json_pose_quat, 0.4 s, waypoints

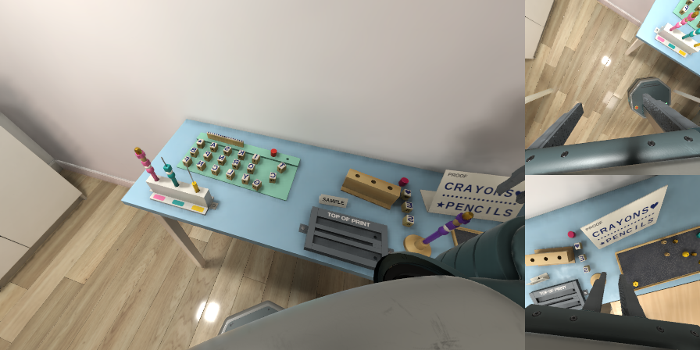R 177 -646 229, 1 1 -100, -88 -47 -1, 27. L 423 457 390, 0 0 -100, 0 -100 0, 128. Base. Camera 121 -26 644, 57 -21 -80, -35 -94 0
{"right": {"position": [0.177, -0.646, 0.229], "rotation": [0.006, -0.857, 0.515, 0.001], "gripper": 0.027}, "left": {"position": [0.423, 0.457, 0.390], "rotation": [0.000, 1.000, 0.001, 0.000], "gripper": 0.128}, "base": [0.000, 0.000, 0.000]}

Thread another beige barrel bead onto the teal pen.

{"right": {"position": [0.089, -0.730, 0.153], "rotation": [-0.002, -0.835, 0.551, 0.001]}, "left": {"position": [0.424, 0.456, 0.390]}}
